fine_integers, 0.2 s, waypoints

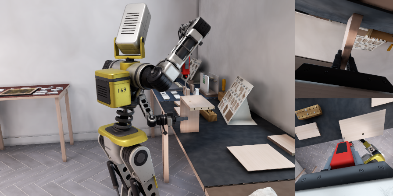R 416 -17 1217, 1 1 -100, -51 -86 -1, 42. L 418 -15 896, 85 -53 3, 53 85 0, 16. Base. Camera -685 -1105 1432, 58 77 -25, 80 -61 -3
41583,-1716,121716,-30136,8337,-20,4180,41827,-1461,89587,4297,14990,-4412,1569,0,0,0

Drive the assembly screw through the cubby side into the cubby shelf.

41686,-1773,120681,-30146,8542,54,3199,41757,-1490,89525,4229,15029,-4486,0,-15,-5,3
